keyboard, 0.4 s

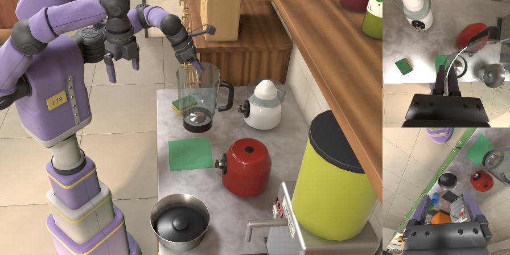R -168 560 851, 0 100 0, 65 0 76, 68. L 32 719 1106, 52 85 -6, -1 -7 -100, 7. Camera 1921, 0 66 75, 100 0 0

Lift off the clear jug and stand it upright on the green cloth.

R> d1 f1 s1 L> a13 f87 w8 e7 x7
